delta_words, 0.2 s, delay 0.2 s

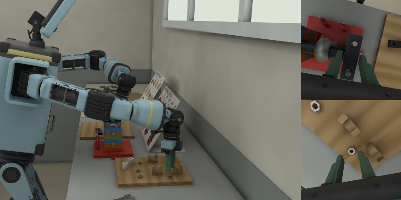R 95 581 1384, -1 100 -1, 39 2 92, 31. L -178 497 1797, -33 94 -5, -14 0 99, 35. Base. Camera 648, 1 22 98, 100 -3 0

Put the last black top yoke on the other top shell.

R right 0 L right 4 up 13 away 1 tipaway 0 open 7 B500500500
